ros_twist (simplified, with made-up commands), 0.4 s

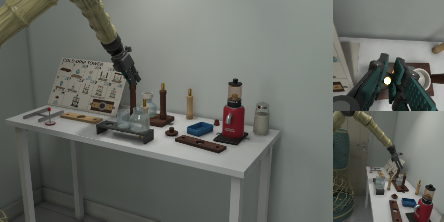R 862 48 182, 52 17 -84, 32 -95 0, 12. Camera 122 -1739 631, 43 85 -30, 89 -45 0

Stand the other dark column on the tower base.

twist: {linear: {x: -0.001, y: 0.001, z: 0.031}, angular: {x: 0.00, y: 0.00, z: 0.00}}
gripper: {position: 0.000}
